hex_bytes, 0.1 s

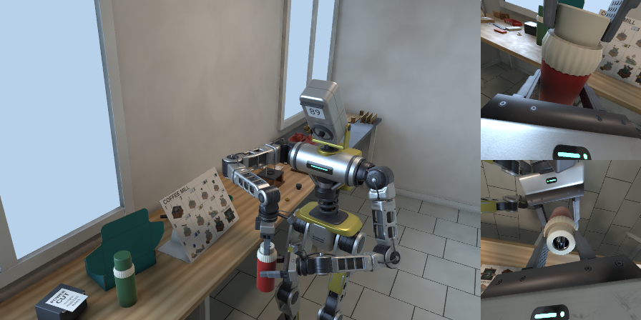R 107 788 1099, 1 100 1, -15 1 -99, 49. L 103 879 1100, -96 21 20, 20 0 98, 68. Base. Camera 1010, 0 38 93, 100 -1 0

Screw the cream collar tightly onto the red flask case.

8008008007FF7FAA599BF800800800800800800794800800800
